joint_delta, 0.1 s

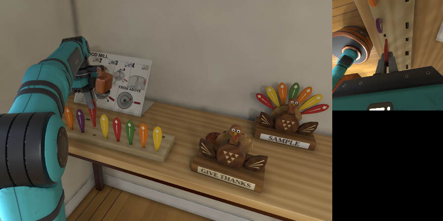R joints -38 7 85 -9 94 119, 592 369 173, 3 -19 -98, 99 15 0, 7. Camera -8 -260 606, 79 39 -48, 46 -89 4

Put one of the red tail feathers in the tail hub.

R509534424435575481493
